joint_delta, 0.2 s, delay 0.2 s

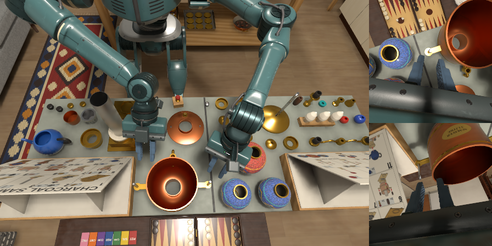R joints 112 -6 -126 69 -91 57 86, 614 37 215, 57 -7 -82, 12 99 0, 25. L joints 95 38 -100 66 -82 60 -3, 657 241 195, 37 -21 -90, -51 -86 0, 25. Torso joints 357. Base. Camera 777 129 770, -43 4 -90, 3 100 2

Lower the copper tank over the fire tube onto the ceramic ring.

R411459544365465568501500 L500500500500500501501500 B500500500
